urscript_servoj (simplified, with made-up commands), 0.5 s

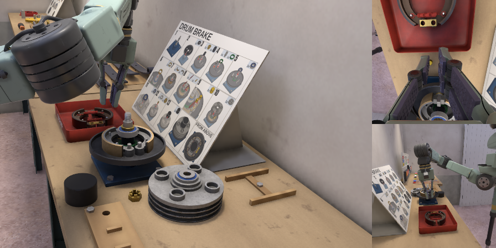R joints 31 106 -72 111 -60 103 -20, 567 194 108, -13 -4 -99, 95 29 -14, 14. Torso joints 567. Base. Camera 672 -670 410, 9 92 -39, 100 -7 7
servoj([0.5329, 1.8563, -1.2600, 1.9445, -1.0550, 1.7900, -0.3561])
rq_move(225)
set_torso([0.567])
set_base([0.000, 0.000, 0.0000])

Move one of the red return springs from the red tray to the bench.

servoj([0.3156, 1.8852, -1.3318, 1.9874, -1.1339, 1.8315, -1.2838])
set_base([0.000, 0.000, 0.0001])
